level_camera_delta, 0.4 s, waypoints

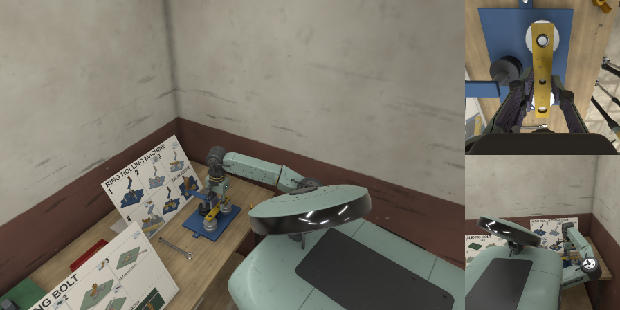R -58 901 932, 0 100 0, 86 0 -51, 28. Base. Camera 1843, 0 57 82, 100 0 0

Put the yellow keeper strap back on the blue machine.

R500514500500499500472 B500500500
